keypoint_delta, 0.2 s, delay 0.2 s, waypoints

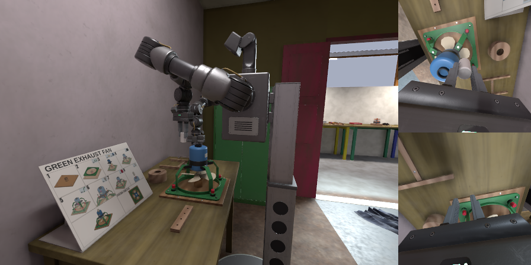R -20 317 1249, -1 100 -7, 97 -1 -24, 27. L -84 156 1001, -1 100 0, -76 0 65, 28. Base. Camera 459, 0 14 99, 100 0 0

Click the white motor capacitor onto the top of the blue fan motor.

R500501500500499501500499500 L579500510525500483479500517 B500500500
